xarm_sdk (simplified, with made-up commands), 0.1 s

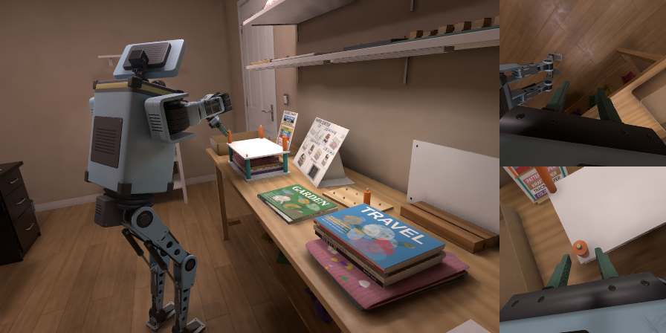R 576 -4 194, 37 -44 -82, -75 -66 1, 46. L 361 299 292, 0 -2 -100, 100 -2 0, 50. Base. Camera -669 -1200 535, 73 61 -31, 62 -78 -7
right.set_servo_cartesian([575.7, -3.9, 194.4, 179.4, -35.1, -48.4])
right.set_gripper_position(354)
left.set_servo_cartesian([361.1, 299.1, 292.1, 179.8, 1.3, 88.7])
left.set_gripper_position(390)
base.move(0.0, 0.0, 0.0)

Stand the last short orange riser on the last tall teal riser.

right.set_servo_cartesian([558.0, 11.2, 212.0, 179.3, -35.1, -48.4])
left.set_servo_cartesian([361.0, 299.2, 292.0, 179.8, 1.3, 88.7])
base.move(0.0, -0.1, 0.0)
